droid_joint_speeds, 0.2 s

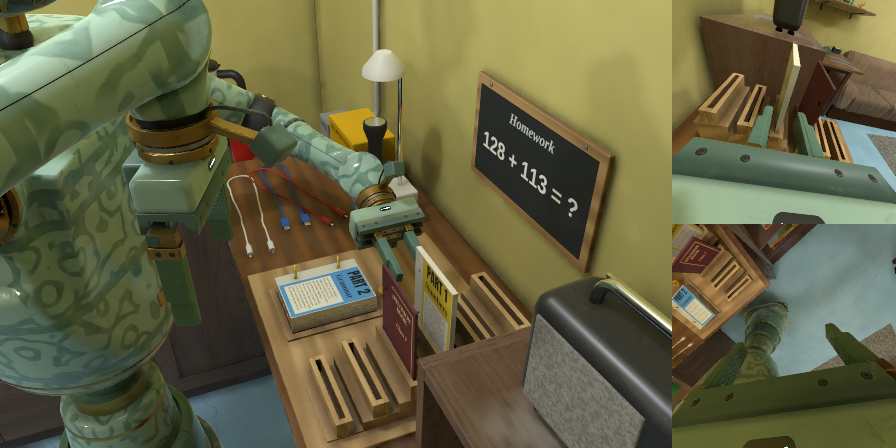R joints 145 60 -110 125 -96 119 -158, 322 -257 397, 0 0 -100, 0 -100 0, 110. L joints 42 40 -57 97 -78 29 -67, 514 53 151, 38 -89 -25, -92 -40 0, 32. Torso joints 393. Base. Camera 496 -683 738, -10 82 -56, 99 9 -5

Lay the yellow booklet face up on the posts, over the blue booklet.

[0.00, 0.00, 0.00, 0.00, 0.00, 0.00, 0.00, 0.00, 0.01, 0.00, -0.01, 0.00, -0.02, 0.00, 0.01, 0.71, 0.000, 0.000, 0.000, 0.00]
